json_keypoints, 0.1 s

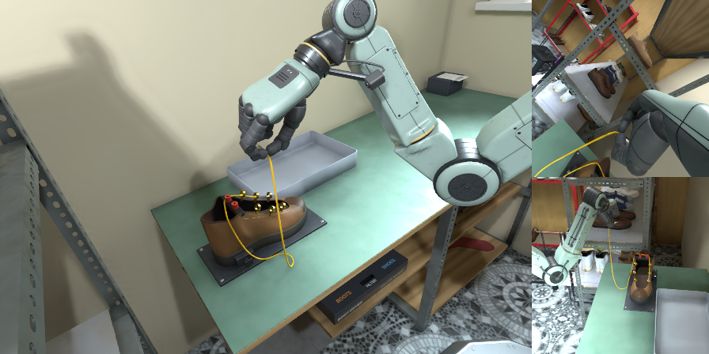R 637 223 345, 35 8 -93, 34 92 20, 0, tips 22 45 129, 25 65 130, 8 53 78, -13 50 69. Base. Camera 352 628 622, 48 -68 -55, -85 -50 -13
{"arm": {"points": [594.7, 214.3, 456.7, 633.5, 214.2, 342.7, 640.3, 232.6, 346.8], "thumb": [22.5, 44.7, 128.7], "index": [25.2, 65.2, 130.4], "middle": [8.5, 53.3, 77.9], "ring": [-13.4, 50.5, 69.3]}, "base": [0.0, 0.0, 0.000]}

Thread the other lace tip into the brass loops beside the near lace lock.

{"arm": {"points": [596.7, 219.0, 491.3, 638.8, 216.6, 378.5, 648.1, 233.6, 383.3], "thumb": [22.4, 46.9, 128.1], "index": [25.8, 61.5, 128.3], "middle": [8.5, 53.3, 77.8], "ring": [-13.3, 50.1, 69.7]}}
